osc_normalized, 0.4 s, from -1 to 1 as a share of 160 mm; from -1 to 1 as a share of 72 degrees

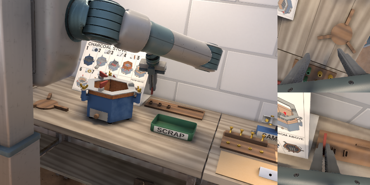R 695 -218 103, 39 1 -92, 11 -99 3, 7. L 453 294 187, 0 0 -100, -87 -50 0, 82. Base. Camera -647 -620 589, 88 31 -35, 37 -92 11

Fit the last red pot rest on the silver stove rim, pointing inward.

[-0.280, -0.046, 0.228, -0.033, 0.085, 0.341, 1.00, 0.000, 0.000, 0.000, 0.000, 0.000, 0.000, -0.27, 0.000, 0.000, 0.000]
